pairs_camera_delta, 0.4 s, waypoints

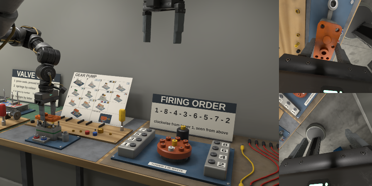R 59 -148 665, -3 98 22, 61 19 -77, 110. L -438 110 1175, -3 98 22, -39 19 -90, 58. Camera 484, 3 -98 -22

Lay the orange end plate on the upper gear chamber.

R: position x=+0 y=+0 z=+0 | L: position x=+0 y=+10 z=+2 rotation rx=+0.1 ry=+0.0 rz=-0.1 grip=-10
